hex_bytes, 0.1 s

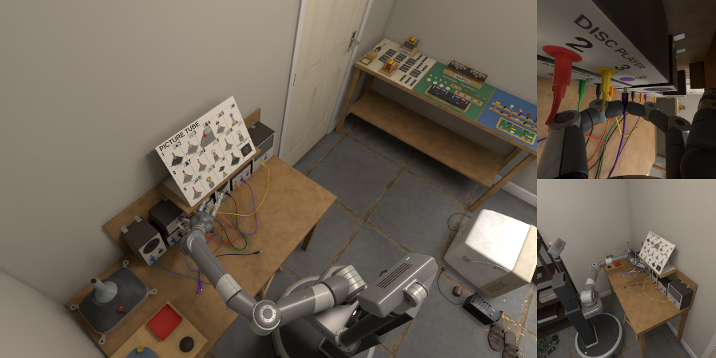R -204 1328 768, 6 50 86, 38 -81 44, 4, tips 0 -17 158, 30 124 158, 0 10 161, -30 124 157. Camera 1460, 6 81 59, 100 -7 0

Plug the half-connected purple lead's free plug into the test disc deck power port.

81B80B8088138047F1FFF800800800800800800800800800800800800
